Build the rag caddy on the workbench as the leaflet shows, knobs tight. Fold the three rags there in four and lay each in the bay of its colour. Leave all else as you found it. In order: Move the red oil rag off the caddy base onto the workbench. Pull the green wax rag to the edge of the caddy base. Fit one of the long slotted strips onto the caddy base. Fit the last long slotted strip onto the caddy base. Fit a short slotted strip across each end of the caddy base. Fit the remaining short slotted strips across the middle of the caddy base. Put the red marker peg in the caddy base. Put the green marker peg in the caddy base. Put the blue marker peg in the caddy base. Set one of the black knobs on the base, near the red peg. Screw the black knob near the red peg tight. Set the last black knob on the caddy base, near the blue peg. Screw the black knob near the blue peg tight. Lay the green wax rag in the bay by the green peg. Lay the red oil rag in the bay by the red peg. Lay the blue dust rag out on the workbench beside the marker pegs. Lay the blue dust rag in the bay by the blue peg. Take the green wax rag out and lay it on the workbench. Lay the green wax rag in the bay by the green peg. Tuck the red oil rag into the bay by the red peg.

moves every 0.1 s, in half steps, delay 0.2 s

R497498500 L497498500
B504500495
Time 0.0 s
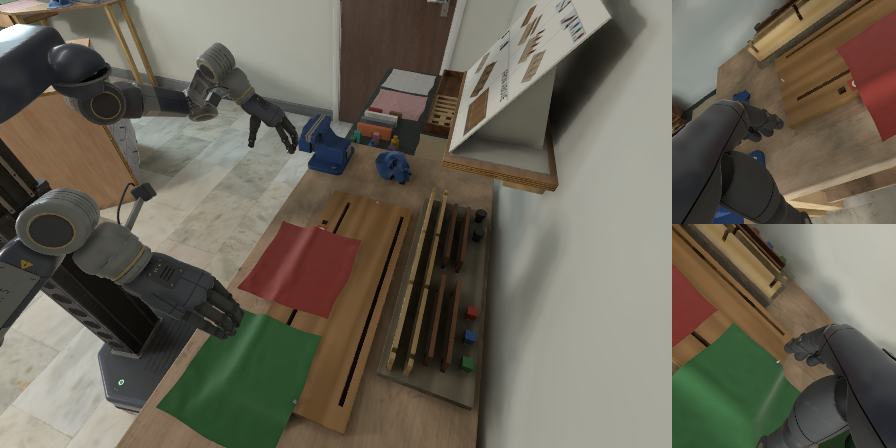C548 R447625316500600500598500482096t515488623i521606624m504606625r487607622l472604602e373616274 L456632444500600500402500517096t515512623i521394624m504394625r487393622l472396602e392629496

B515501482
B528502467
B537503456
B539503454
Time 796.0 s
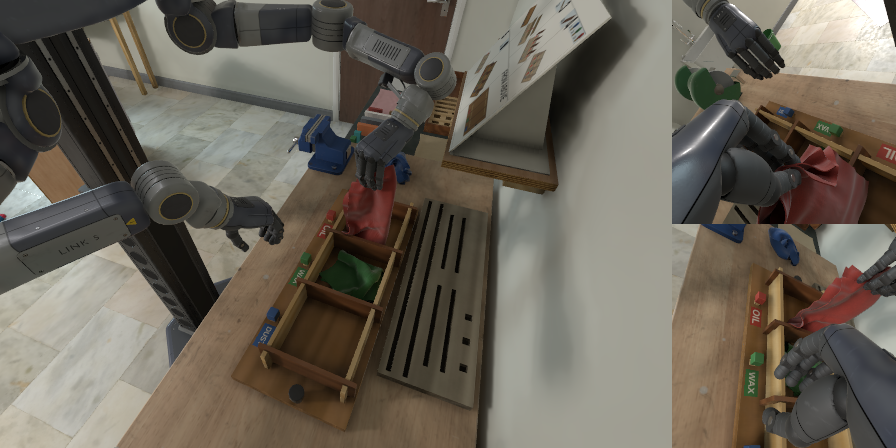C548 R460626355500600500569500572030t515524624i521569625m504570625r487570622l472572609e390572279 L518616390493600495581509558000t516461625i522448626m504450625r488453622l472451609e496562463

L504520514496496504500
L504518520496496504500
L505514521496496504500
L505514521496494504500
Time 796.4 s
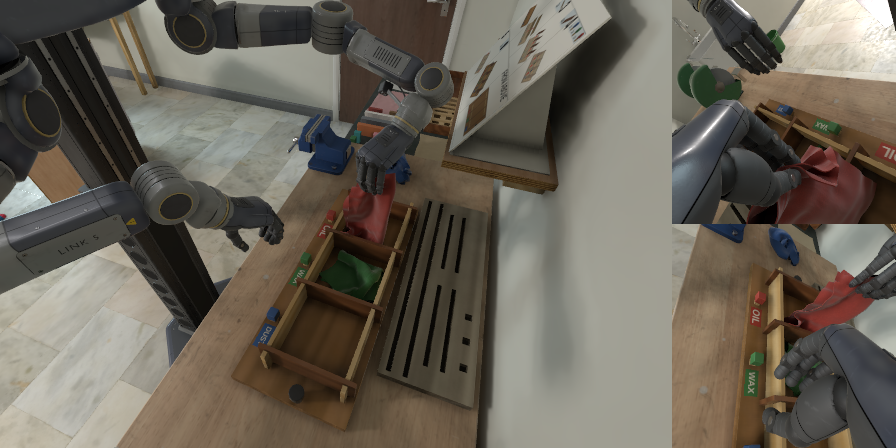C548 R460627355500600500569500572030t515524624i521569625m504570625r487570622l472572609e390571279 L519621392490599492579513559000t516461625i522448626m504450625r488453622l472451609e496564464

L505514521496494504500
L505514521497496503500
L505516521499496501500
L504516520499496501500
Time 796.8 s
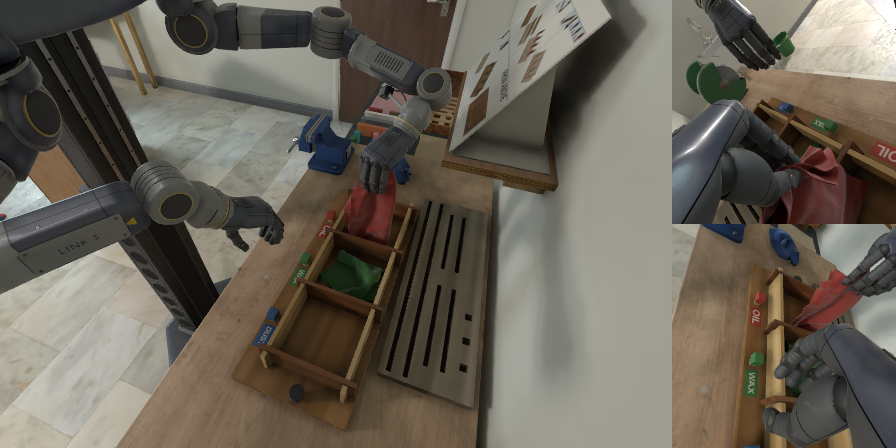C548 R460626355500600500569500572030t515524624i521569625m504570625r487570622l472572609e390571279 L520624396487599489577517562000t516461625i522448626m504450625r488453622l472451609e495568467

L504516520499496501500
L504518520499494501500
L504518520499494501500
L504516520499496501500
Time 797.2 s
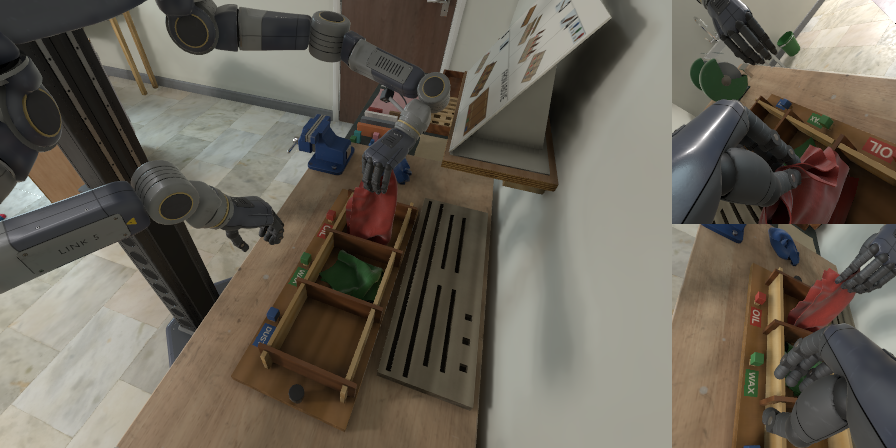C548 R460626355500600500569500572030t515524624i521569625m504570625r487570622l472572609e390571279 L522628400486598488574519564000t516461625i522448626m504450625r488453622l472451609e494571470

L504516520499496501500
L502516518500496500500
L504516517500494500500
L505516518500494500500
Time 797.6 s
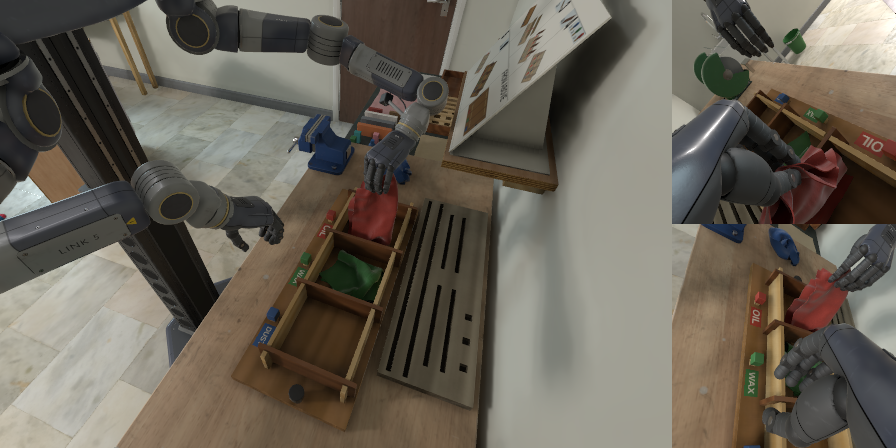C548 R460626355500600500569500572030t515524624i521569625m504570625r487570622l472572609e390571279 L523632404485598486571520567000t516461625i522448626m504450625r488453622l472451609e493573472

L504516520501496499500e499500504
L502516518503496497500
L502516518503494497500
L502518518503494497500
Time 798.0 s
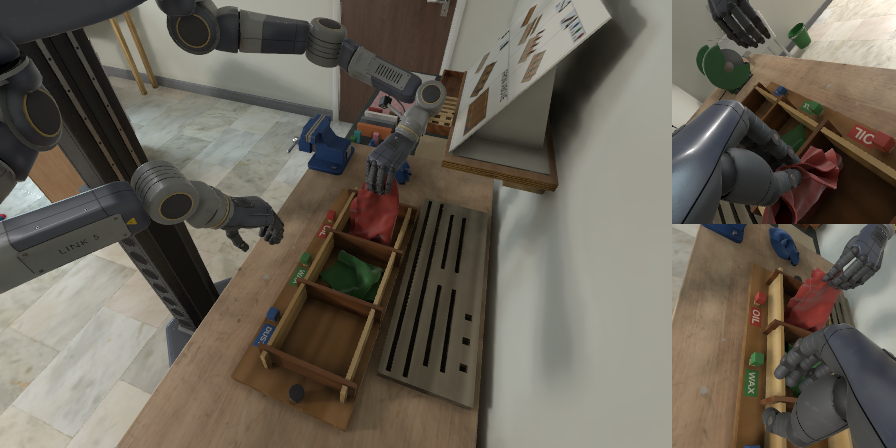C548 R460626356500600500569500572030t515524624i521569625m504570625r487570622l472572609e390571279 L525636408486598486569519570000t516461625i522448626m504450625r488453622l472451609e492574474

L504516517503494497500
L504516517503494497500
L502516518503494497500
L502516518503496497500
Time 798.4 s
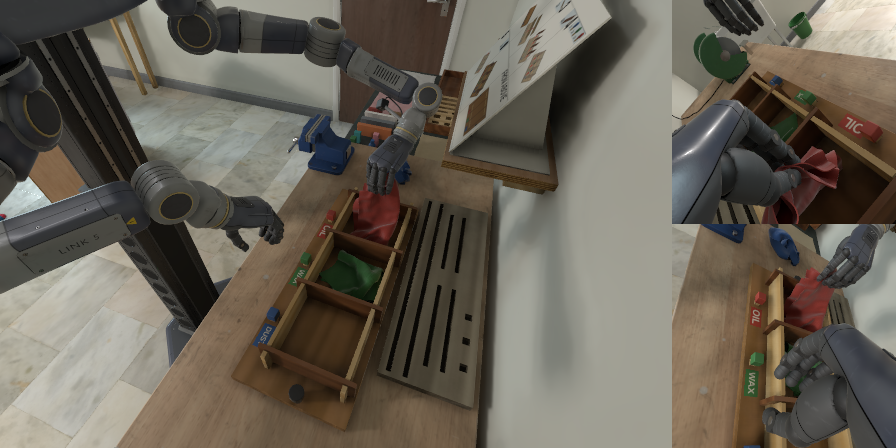C548 R460626356500600500569500572030t515524624i521569625m504570625r487570622l472572609e390571279 L526640412489599488566517573000t516461625i522448626m504450625r488453622l472451609e491576476

L502512513503496497500
L500508508
hold
L497500503
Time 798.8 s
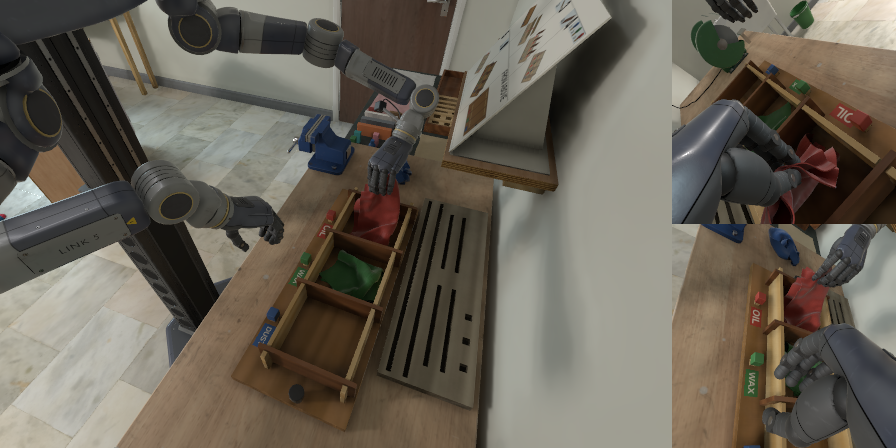C548 R460626356500600500569500572030t515524624i521569625m504570625r487570622l472572609e390571279 L527643415491599489564514576000t516461625i522448626m504450625r488453622l472451609e490577478

hold
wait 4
L499496499
hold
L497498500
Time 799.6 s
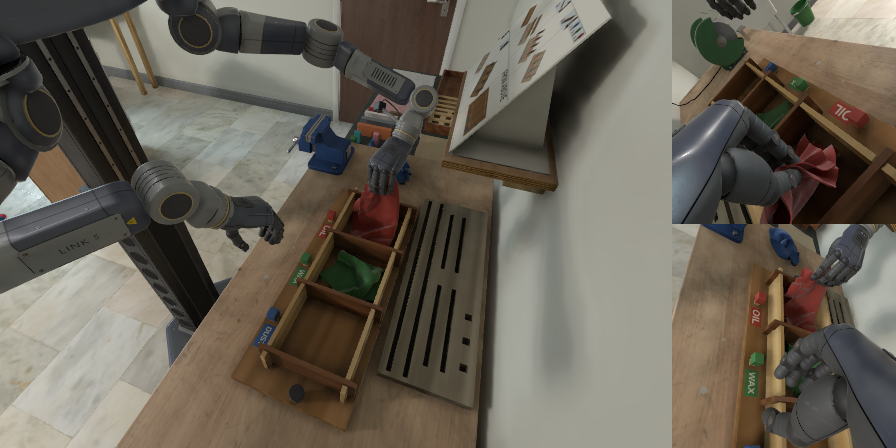C548 R460626356500600500569500572030t515524624i521569625m504570625r487570622l472572609e390571279 L527644415491599489564514576000t516461625i522448626m504450625r488453622l472451609e490577478

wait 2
L496504502501500499500
L497508503504498496500
L499514504508498494500
L500516503509498492500
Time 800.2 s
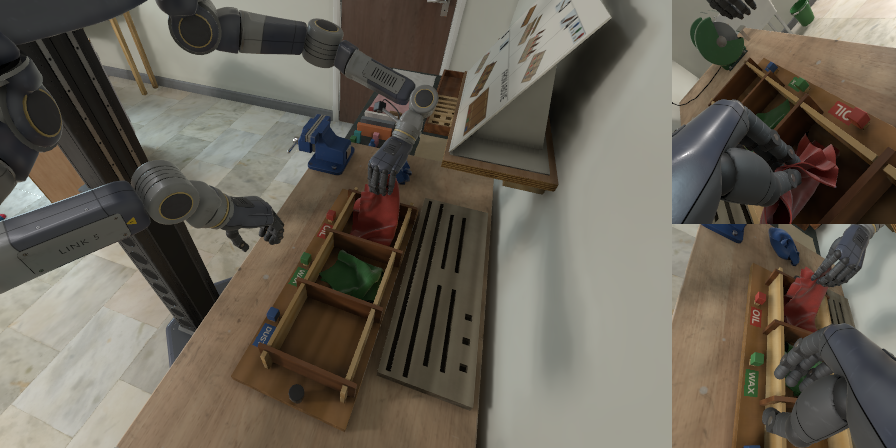C548 R460626356500600500569500572030t515524624i521569625m504570625r487570622l472572609e390571279 L527644415492599490564513576000t516461625i522448626m504450625r488453622l472451609e490577479

L497514497512498489500e504488498
L495512493513498488500e503484500
L494508492513498488500e505486497
L492504488512500489500e507486493
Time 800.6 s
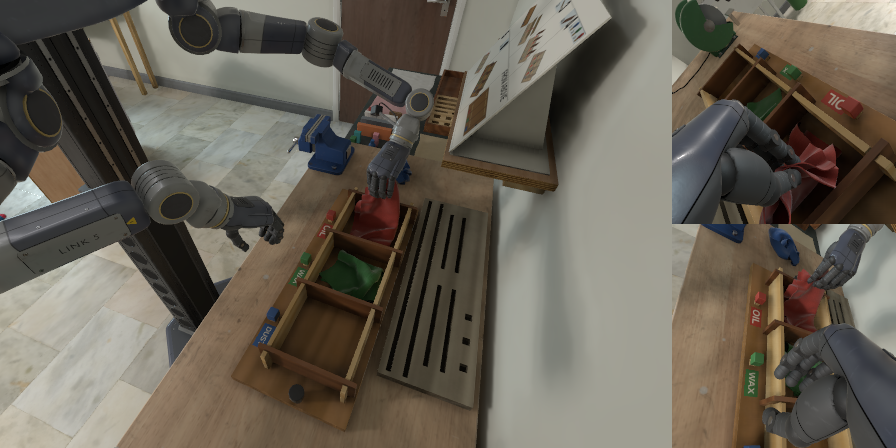C548 R460626356500600500569500572030t515524624i521569625m504570625r487570622l472572609e390571279 L528648416499600498563502578000t516461625i522448626m504450625r488453622l472451609e490575479

L492500485514500491500
L492500482515498489500
L492502482513498488500
L491500484512500489500
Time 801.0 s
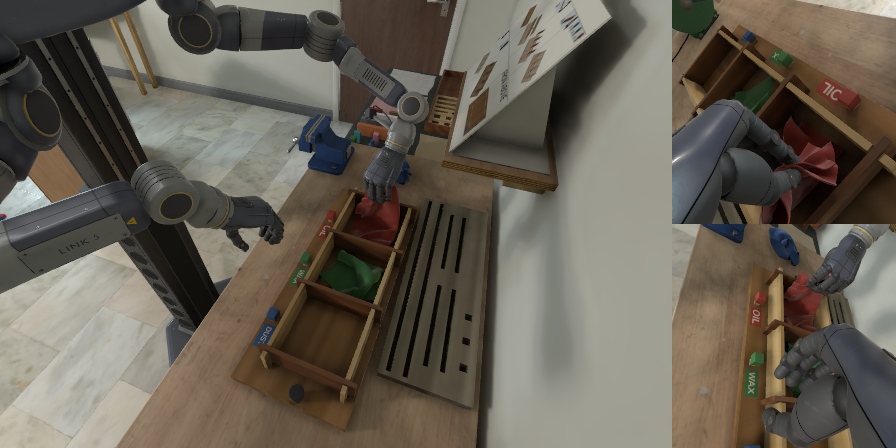C548 R460626356500600500569500572030t515524624i521569625m504570625r487570622l472572609e390571279 L527649413506599509562489578000t516461625i522448626m504450625r488453622l472451609e491571477

L491500484512500489500
L492502482513498488500
L492502482513498488500
L490502481513500488500e511480472
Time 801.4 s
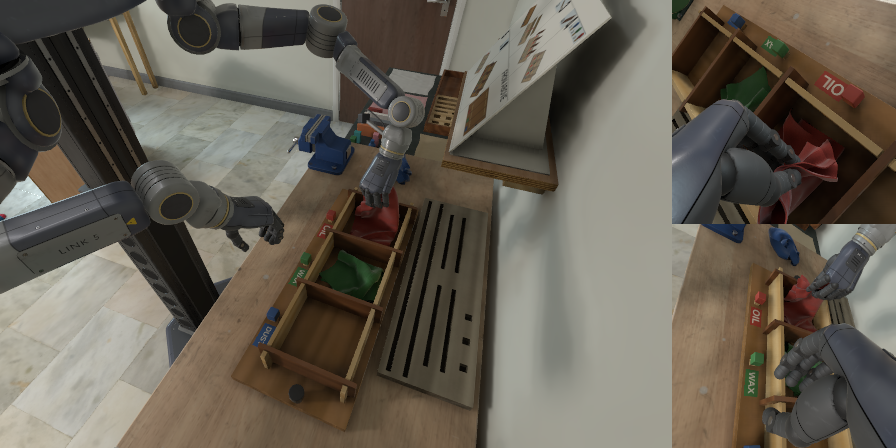C548 R460626355500600500569500572030t515524624i521569625m504570625r487570622l472572609e390571279 L526649409515597519560476576000t516461625i522448626m504450625r488453622l472451609e493568474

L490502481512500489500e511478470
L489504479514498491500
L490504481515498489500
L490504481513500488500
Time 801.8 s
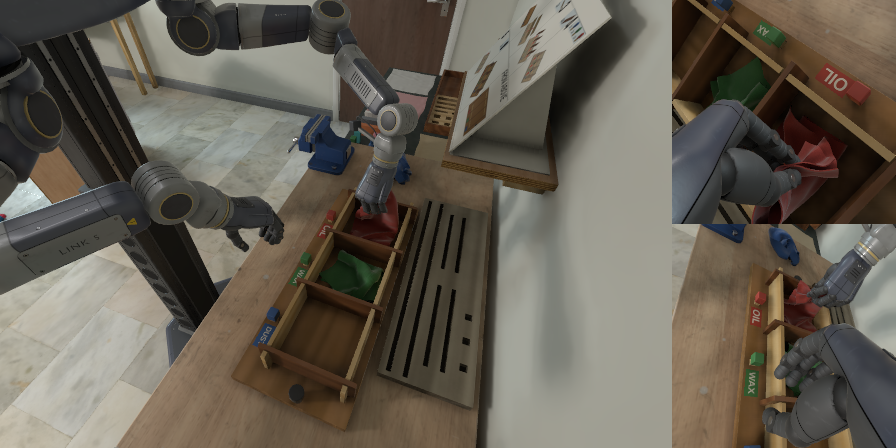C548 R460626355500600500569500572030t515524624i521569625m504570625r487570622l472572609e390571279 L525650406522593529557464574000t516461625i522448626m504450625r488453622l472451609e495563468

L490502481512500489500
L490504481514498491500
L490506481515498489500
L492504479513498488500
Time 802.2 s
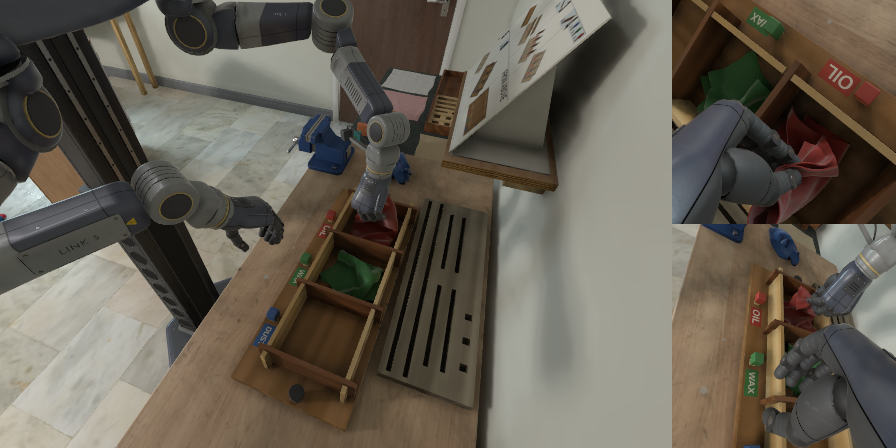C548 R460626355500600500569500572030t515524624i521569625m504570625r487570622l472572609e390572279 L523651402529588537553453570000t516461625i522448626m504450625r488453622l472451609e496561463

L492504479512498489500
L490506481512498489500e501492450
L492504485511500491500
L495502490508500494500
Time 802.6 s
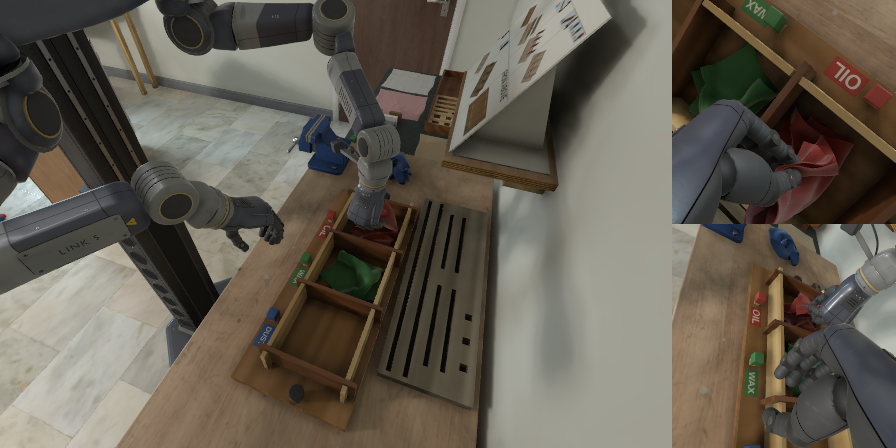C548 R460626355500600500569500572030t515524624i521569625m504570625r487570622l472572609e390571279 L522652397535580548547441565000t516461625i522448626m504450625r488453622l472451609e497559450

hold
hold
L497498503
hold
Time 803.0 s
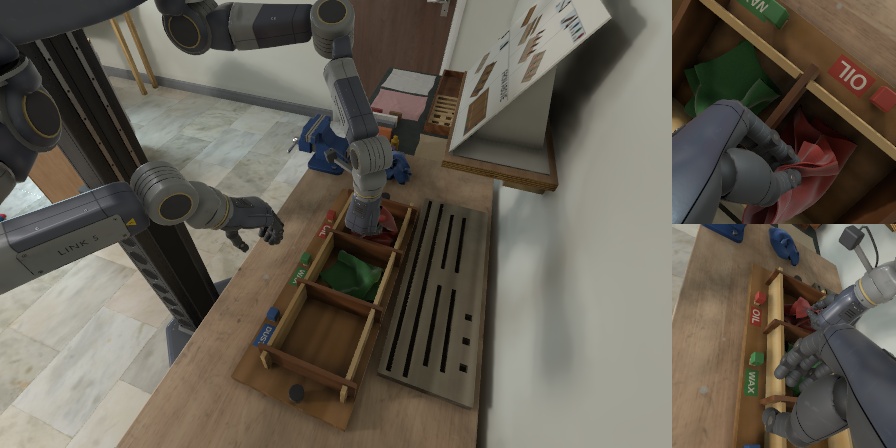C548 R460626355500600500569500572030t515524624i521569625m504570625r487570622l472572609e390571279 L521653395538576552545436562000t516461625i522448626m504450625r488453622l472451609e497559447

hold
L499494507495502503500
L502490513489502509500
L505484521484502512500
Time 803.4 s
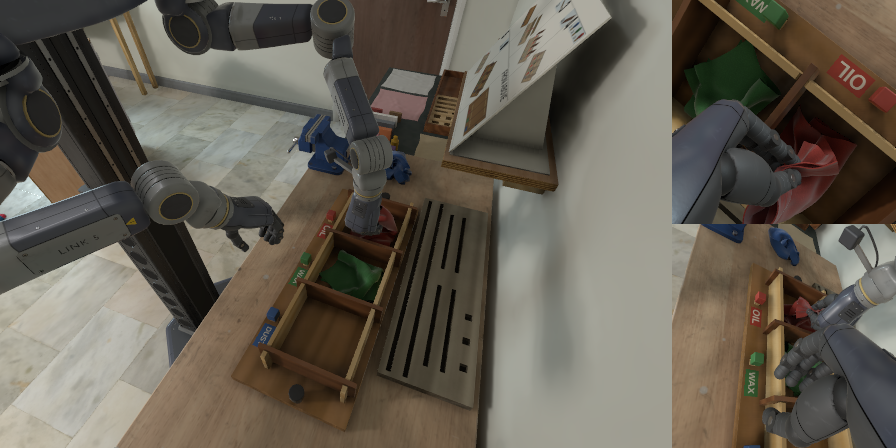C548 R460626355500600500569500572030t515524624i521569625m504570625r487570622l472572609e390571279 L521653395538577552545436562000t516461625i522448626m504450625r488453622l472451609e497558448

L506480527481504515500
L506478527480504514500
L506478524478504515500
L506478524480504517500e493508544
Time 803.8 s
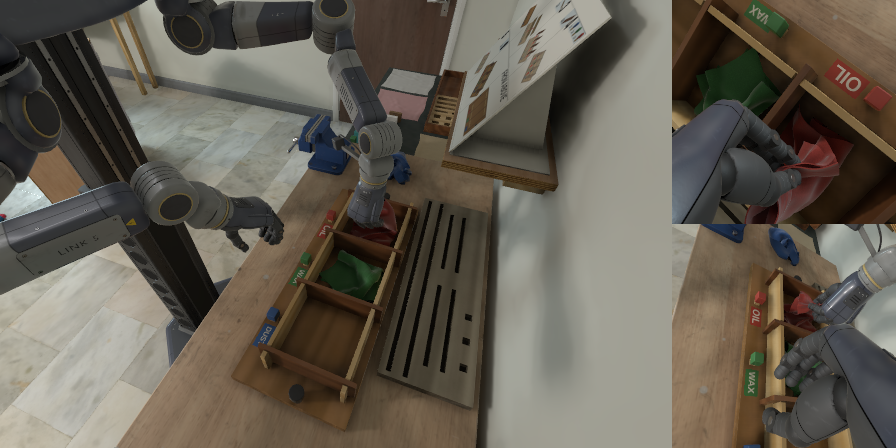C548 R460626355500600500569500572030t515524624i521569625m504570625r487570622l472572609e390571279 L522649399531586540553449568000t516461625i522448626m504450625r488453622l472451609e497560460

L507476522480504517500
L504472520481506515500
L502470518483508517500
L502464513483508517500
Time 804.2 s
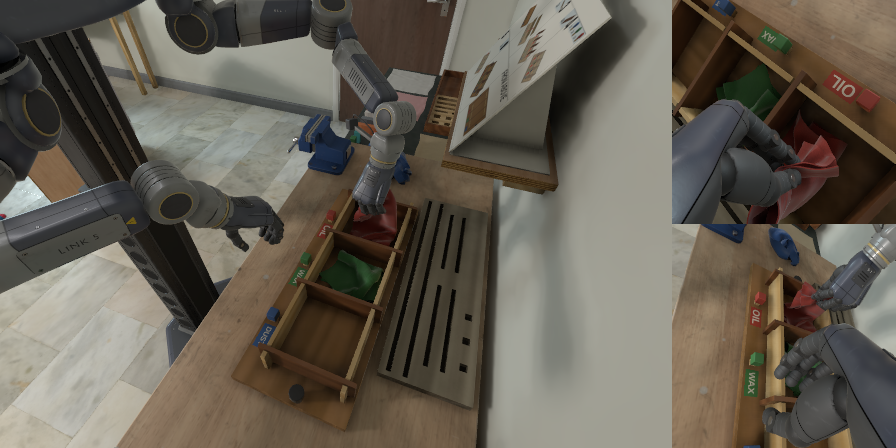C548 R460626355500600500569500572030t515524624i521569625m504570625r487570622l472572609e390571279 L524645403521595525560467573000t516461625i522448626m504450625r488453622l472451609e495562470

L500460508483508517500
L499456504484510515500
L496456502485510514500
L494456498488510513500e504494490
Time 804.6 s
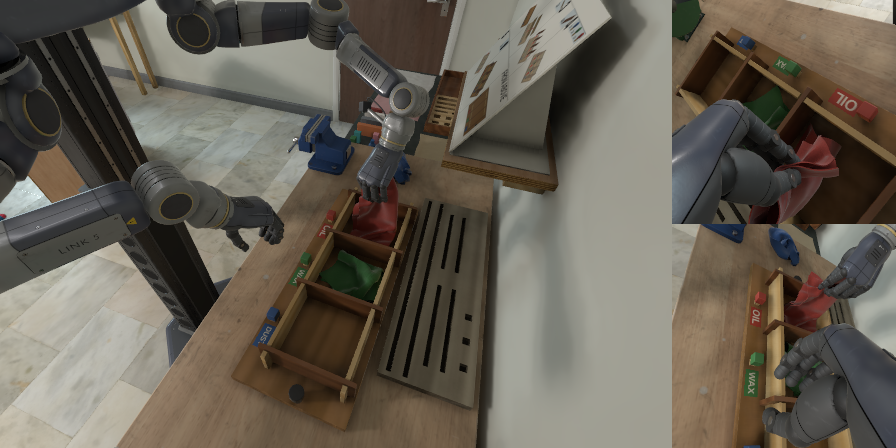C548 R460626356500600500569500572030t515524624i521569625m504570625r487570622l472572609e390571279 L524638405512599512567483572000t516461625i522448626m504450625r488453622l472451609e494564474

L496456496489510512500e505492488
Re501502499 L494458492492508509500t501478491e506490487
L494458489493506507500
L494456486495506506500
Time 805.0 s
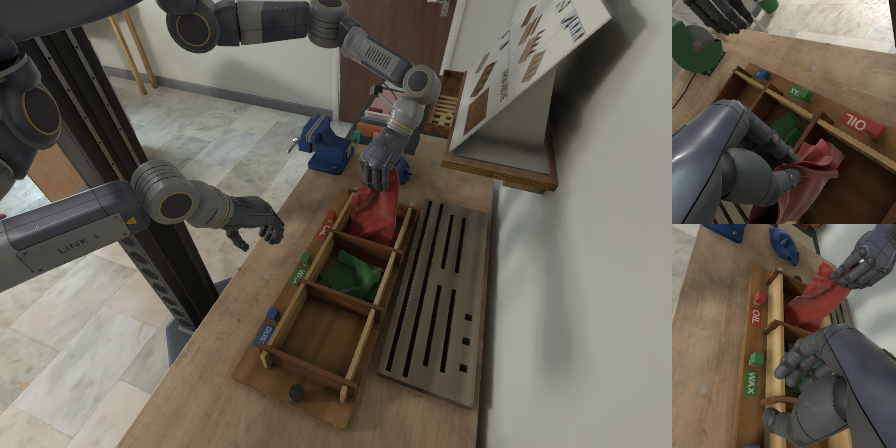C548 R460627356500600500569500572030t515524624i521569625m504570625r487570622l472572609e390572279 L523628404501600501574498567000t516461625i522448626m504450625r488453622l472451609e494563473

L491460486497506503500
L491458484497506503500
L491460484499506504500
L492460485499506504500e504484480
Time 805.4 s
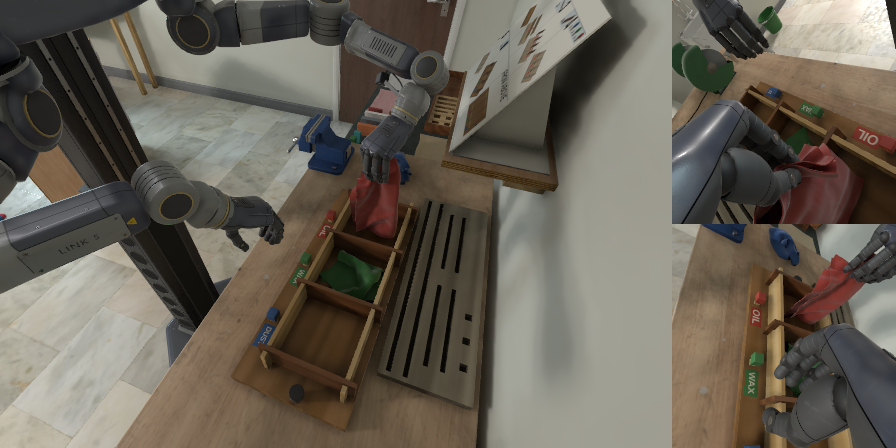C548 R460626356500600500569500572030t515524624i521569625m504570625r487570622l472572609e390571279 L522618400498600497577503564000t516461625i522448626m504450625r488453622l472451609e495560471

L492460485497504503500e504478480
L492460485499504501500
L491458486499504501500
L491456486
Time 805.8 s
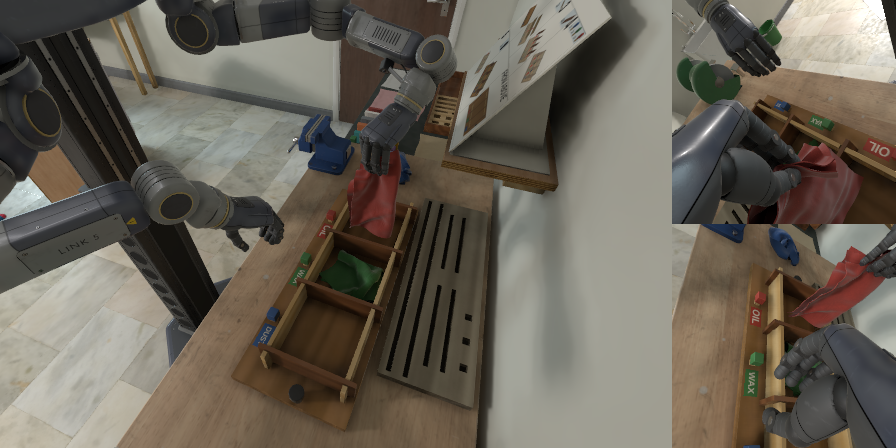C548 R460627355500600500569500572030t515524624i521569625m504570625r487570622l472572609e390572279 L520610397495600496579506561000t516461625i522448626m504450625r488453622l472451609e495556467

L492460488500502500500
L492468491
L495478493
hold
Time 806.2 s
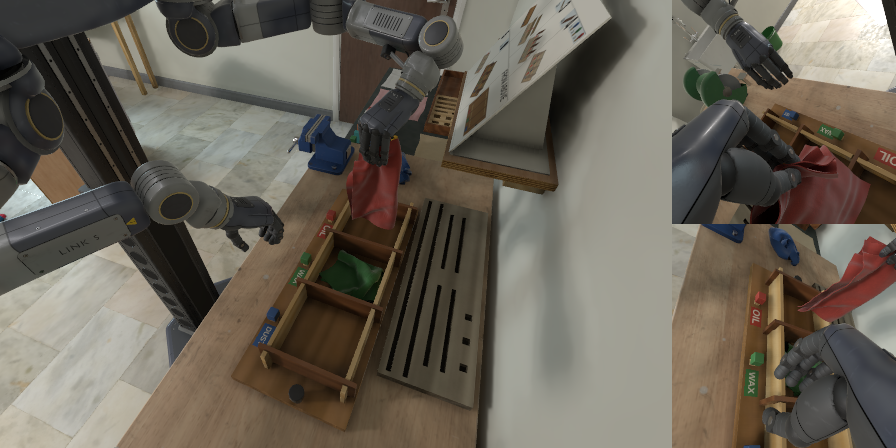C548 R460626355500600500569500572030t515524624i521569625m504570625r487570622l472572609e390572279 L519601393495600496581507559000t516461625i522448626m504450625r488453622l472451609e496553465

L497496500
hold
hold
hold
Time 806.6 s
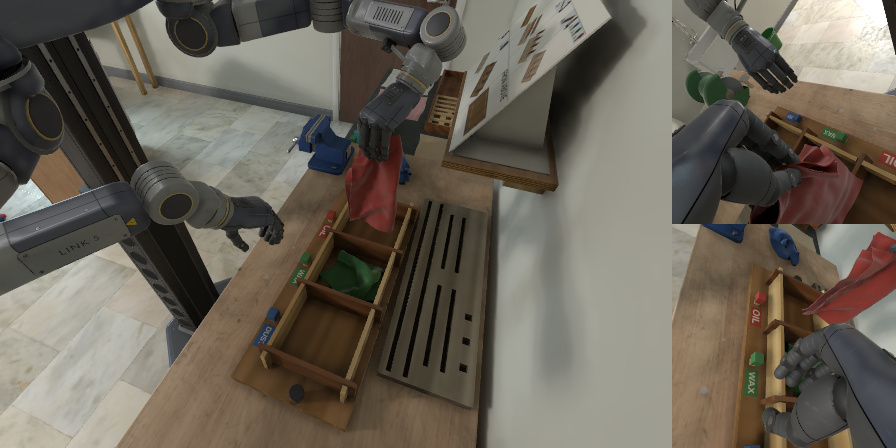C548 R460626355500600500569500572030t515524624i521569625m504570625r487570622l472572609e390572279 L519599392494600496581507559000t516461625i522448626m504450625r488453622l472451609e496552465

hold
L497500503
hold
L497500503
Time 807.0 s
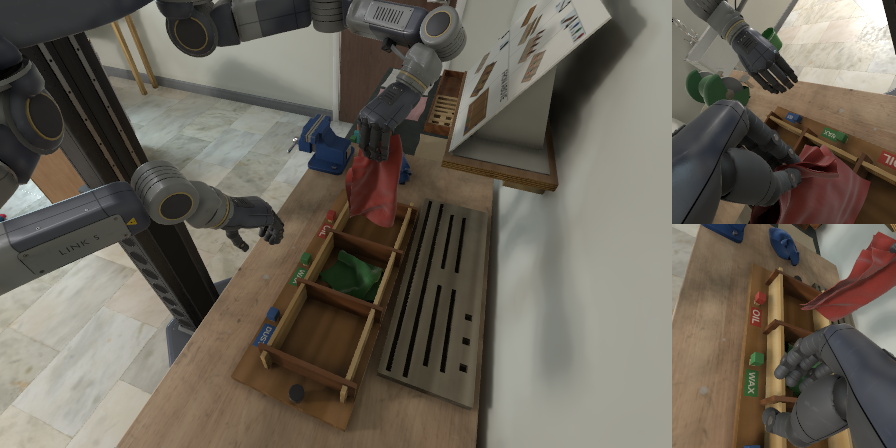C548 R460626355500600500569500572030t515524624i521569625m504570625r487570622l472572609e390572279 L519599393494600496581507559000t516461625i522448626m504450625r488453622l472451609e496552465

hold
hold
hold
hold
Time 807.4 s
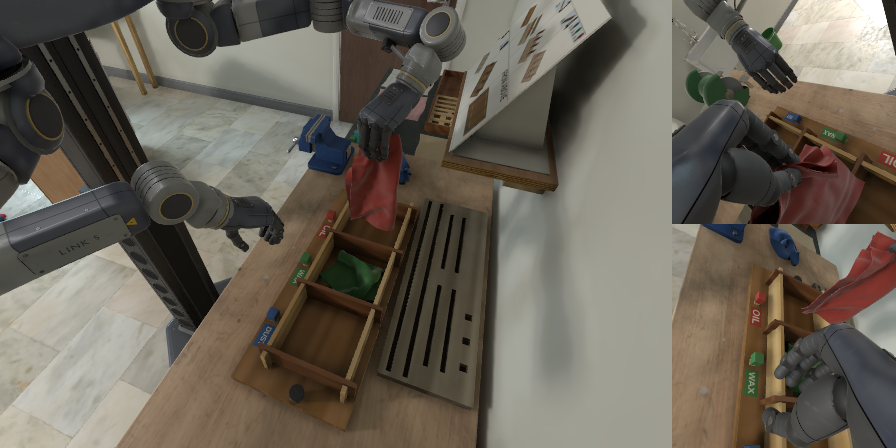C548 R460626355500600500569500572030t515524624i521569625m504570625r487570622l472572609e390572279 L519599393494600496581507559000t516461625i522448626m504450625r488453622l472451609e496552465

hold
hold
hold
hold
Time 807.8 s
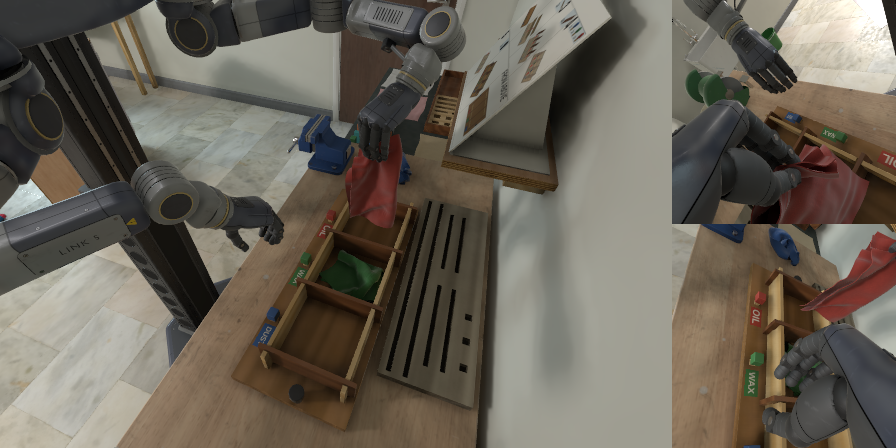C548 R460626355500600500569500572030t515524624i521569625m504570625r487570622l472572609e390572279 L519599393494600496581507559000t516461625i522448626m504450625r488453622l472451609e496552465

hold
hold
hold
hold
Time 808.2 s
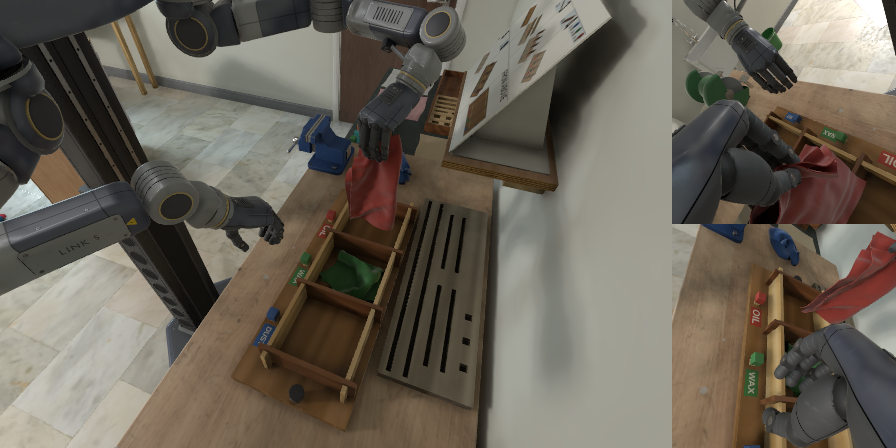C548 R460626355500600500569500572030t515524624i521569625m504570625r487570622l472572609e390572279 L519599393494600496581507559000t516461625i522448626m504450625r488453622l472451609e496552465

hold
hold
L496498496
L492500488
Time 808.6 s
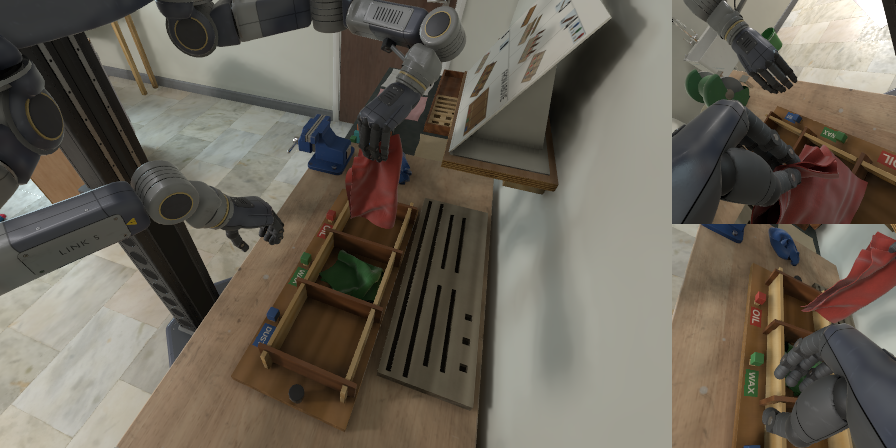C548 R460626355500600500569500572030t515524624i521569625m504570625r487570622l472572609e390572279 L519599393494600496581507559000t516461625i522448626m504450625r488453622l472451609e496552465

L489500479
L486500474
L484500473
L486500474500498500500
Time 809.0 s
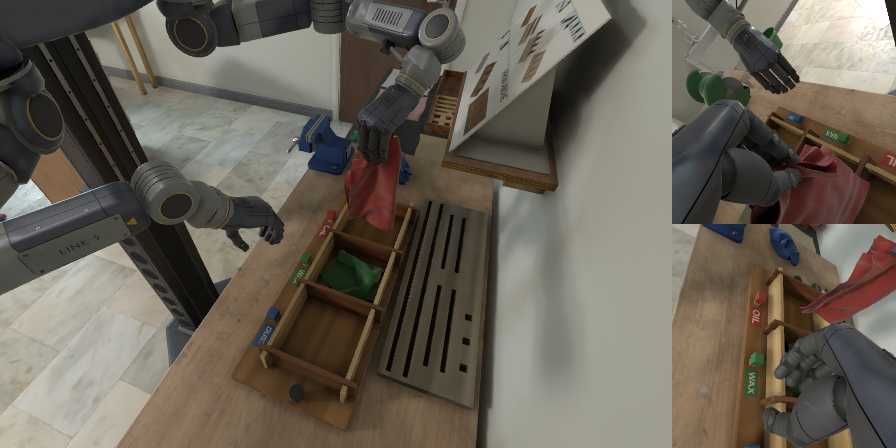C548 R460626355500600500569500572030t515524624i521569625m504570625r487570622l472572609e390572279 L518599389494600496581507559000t516461625i522448626m504450625r488453622l472451609e496553462

L486500474
L486500474e500496482
L487502475
L486504477499498499500
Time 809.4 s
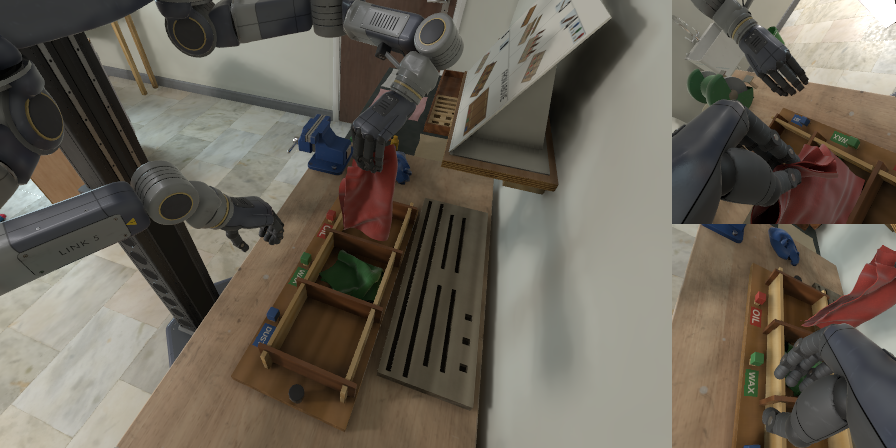C548 R460626355500600500569500572030t515524624i521569625m504570625r487570622l472572609e390572279 L515599384494600496580507559000t516461625i522448626m504450625r488453622l472451609e497554460

L488514481
L491520486
L494526492500498500500
L497528497
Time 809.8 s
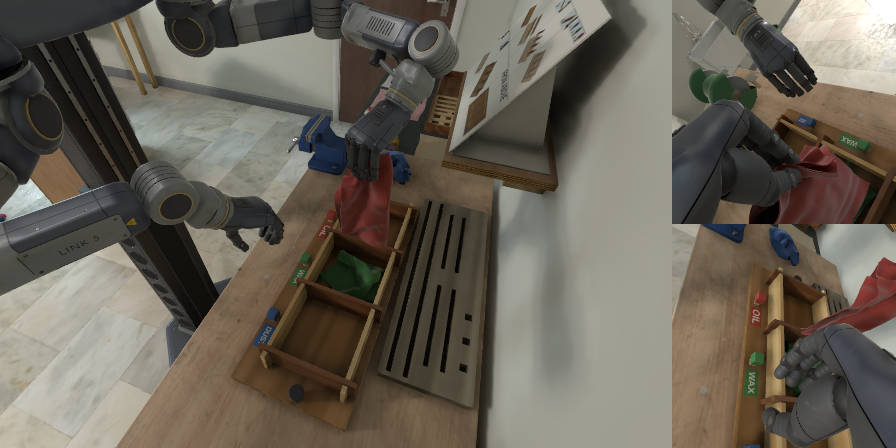C548 R460626355500600500569500572030t515524624i521569625m504570625r487570622l472572609e390572279 L513602378495600496580507560000t516461625i522448626m504450625r488453622l472451609e497555457

L497530500
L497528503e501508496
L501524511499498501500
L505516521
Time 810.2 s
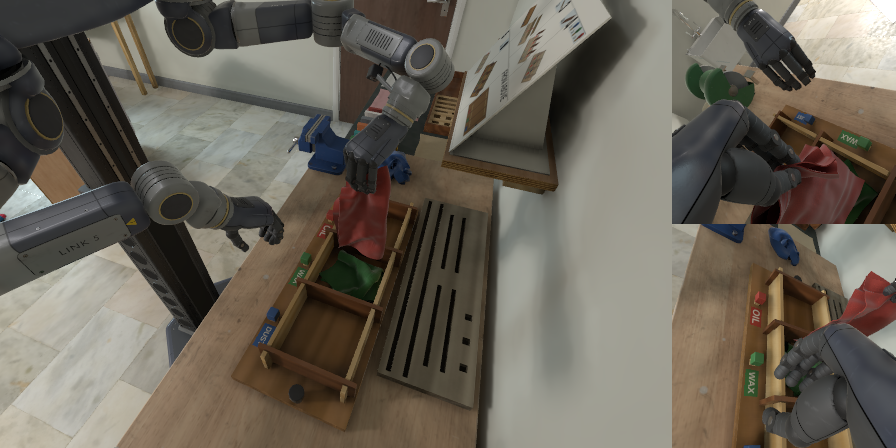C548 R460626355500600500569500572030t515524624i521569625m504570625r487570622l472572609e390572279 L512607377495600496579507561000t516461625i522448626m504450625r488453622l472451609e497557456

L509512526497498503500
L509506529
L507506531499498501500
L509506529499498501500
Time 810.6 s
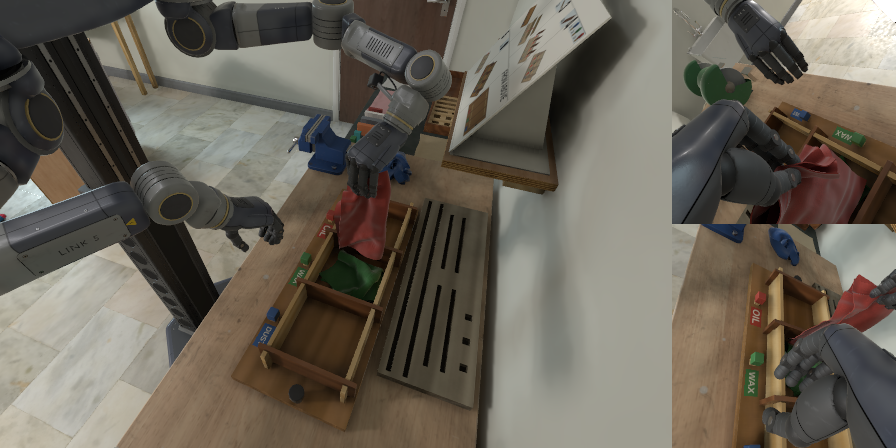C548 R460626355500600500569500572030t515524624i521569625m504570625r487570622l472572609e390572279 L514612381493600494578509562000t516461625i522448626m504450625r488453622l472451609e497560460

L509508529497498503500
L509510529497498503500
L507512528497498503500e499508510
L509514526497498503500e497504513
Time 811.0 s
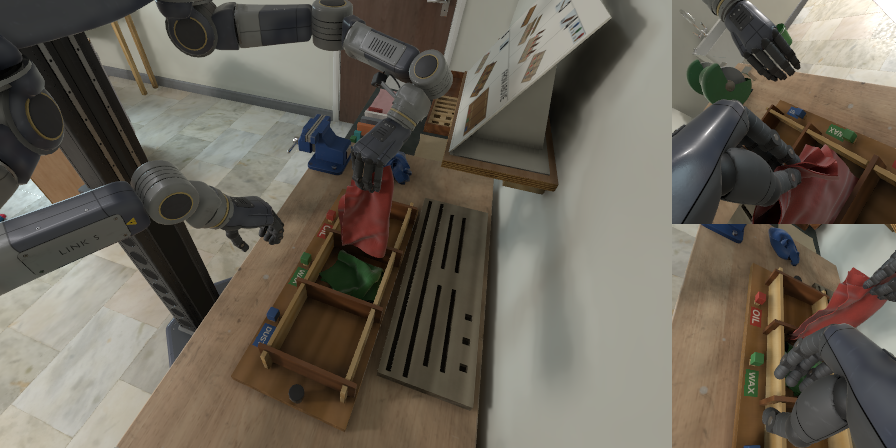C548 R460626355500600500569500572030t515524624i521569625m504570625r487570622l472572609e390572279 L516614387491599493577511563000t516461625i522448626m504450625r488453622l472451609e496562465

L509514526497498503500
L509514526497498503500
L507514525497496503500
L506518524
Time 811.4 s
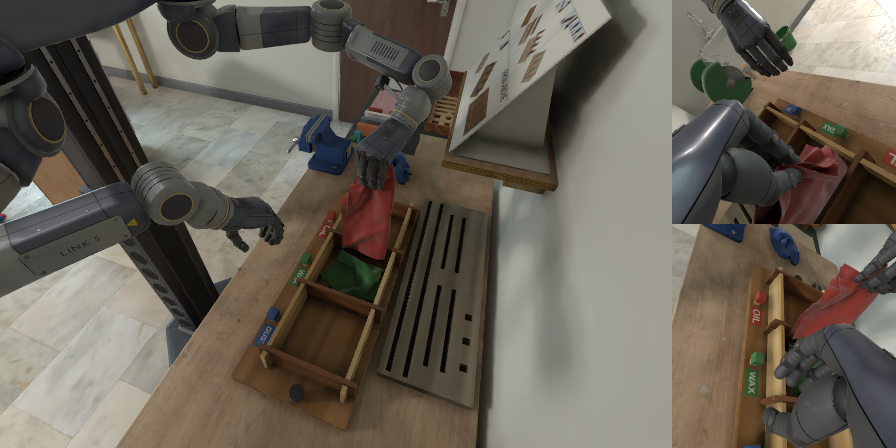C548 R460626355500600500569500572030t515524624i521569625m504570625r487570622l472572609e390572279 L518617392489599490576514564000t516461625i522448626m504450625r488453622l472451609e495564468

L506518524499498501500
L506518524497496503500
L507520522497496503500
L505520521499496501500
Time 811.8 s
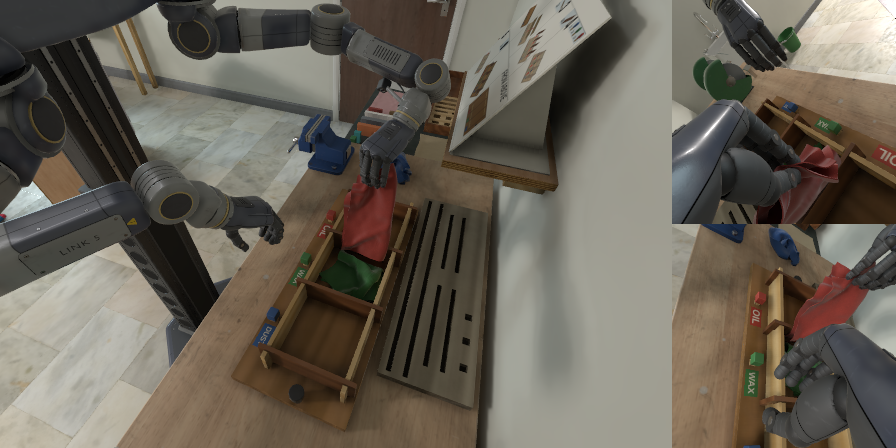C548 R460626355500600500569500572030t515524624i521569625m504570625r487570622l472572609e390572279 L520621398488599489574517565000t516461625i522448626m504450625r488453622l472451609e494567471

L505520521499498501500
L505520521497498503500e497508500
L505522521497496503500
L505522521499496501500
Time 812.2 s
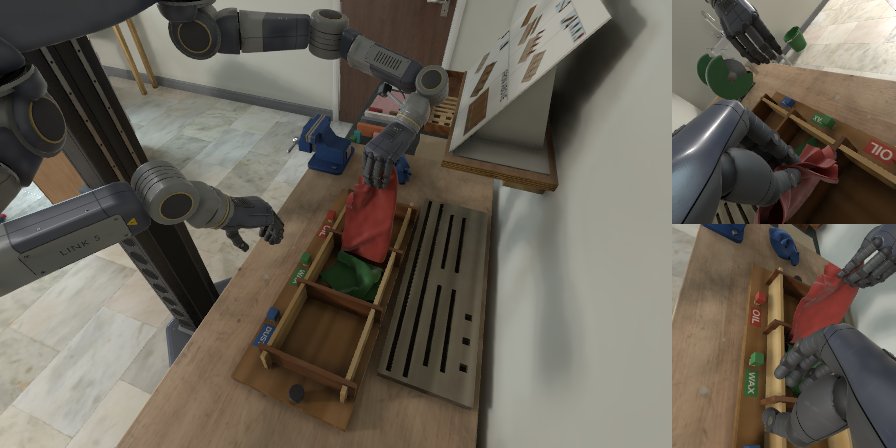C548 R460626356500600500569500572030t515524624i521569625m504570625r487570622l472572609e390572279 L522626402486598487572519567000t516461625i522448626m504450625r488453622l472451609e494570473

L505522521499496501500
L504522520499496501500
L505522518499494501500
L505522518497494500500
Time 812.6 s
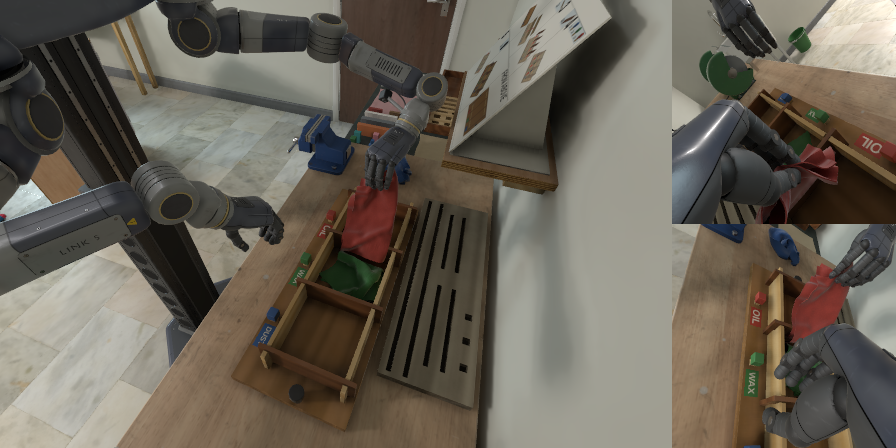C548 R460627355500600500569500572030t515524624i521569625m504570625r487570622l472572609e390572279 L524631406485598485569522569000t516461625i522448626m504450625r488453622l472451609e493573474

L505522518497496500500
L504522517499496501500
L501518514499496501500
L501510511
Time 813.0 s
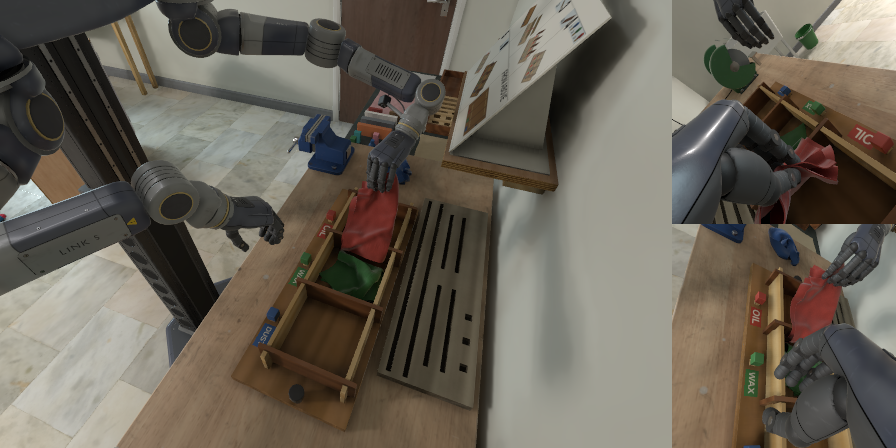C548 R460626356500600500569500572030t515524624i521569625m504570625r487570622l472572609e390572279 L525636410484597483566524571000t516461625i522448626m504450625r488453622l472451609e491577475

L500504506500498500500
hold
hold
hold
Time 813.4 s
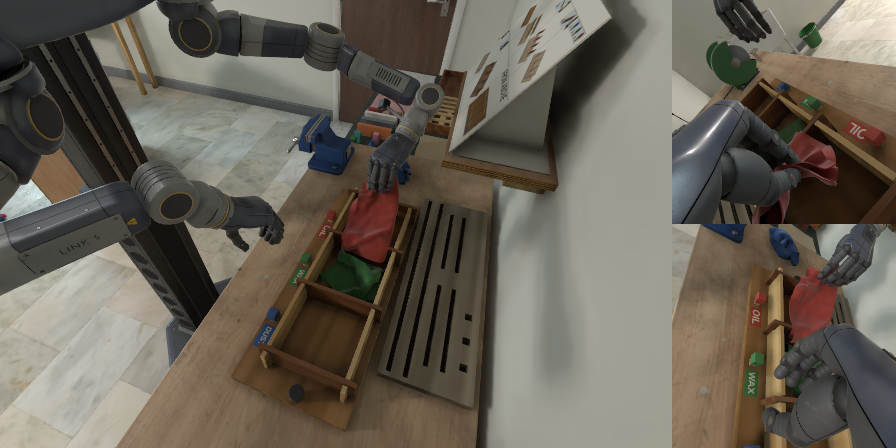C548 R460626356500600500569500572030t515524624i521569625m504570625r487570622l472572609e390572279 L526639412484597482565524572000t516461625i522448626m504450625r488453622l472451609e491578475

hold
L497502503
L498506506
L496510507499498501500
L498512509
